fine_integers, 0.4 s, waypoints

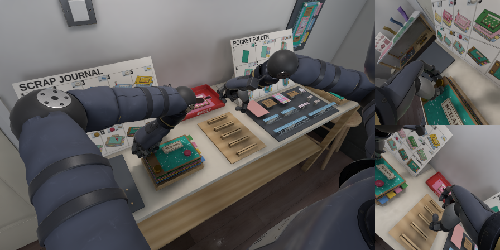R 489 -215 172, -1 0 -100, 96 26 -1, 24, tips 17 20 106, 17 74 108, 7 44 74, -10 40 66, -22 39 60. L 510 84 79, -1 0 -100, -16 -99 0, 18, tips 15 -30 124, 23 -63 125, 7 -63 124, -10 -41 58, -21 -40 52. Base. Camera 106 206 598, 61 -39 -69, -50 -86 6
48889,-21550,17220,-19057,-24931,64,2385,1660,1983,10648,1655,7385,10754,660,4352,7366,-983,4044,6586,-2160,3872,5967,51049,8354,7910,31283,-2597,-112,1802,1467,-3020,12383,2321,-6345,12499,656,-6298,12396,-978,-4094,5757,-2139,-4023,5216,0,0,0

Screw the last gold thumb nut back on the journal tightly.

48839,-21503,17248,-19066,-24938,70,2397,1656,1985,10647,1654,7390,10749,661,4353,7377,-985,4048,6602,-2057,3859,5973,51035,8398,8003,27441,-15217,-30,267,1574,-4390,12001,2242,-5740,12313,555,-5897,12296,-985,-4125,5691,-2143,-4141,5096,1,-7,-2
